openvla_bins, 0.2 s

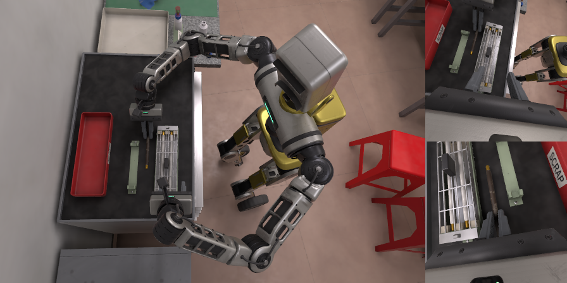R -243 -25 1098, -6 84 54, -99 0 -10, 11. L -121 136 894, -8 -34 94, 100 1 9, 50. Base. Camera 1058, 9 -34 -94

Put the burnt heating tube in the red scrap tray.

129 124 118 128 128 128 16 128 128 128 128 128 128 116 128 128 128
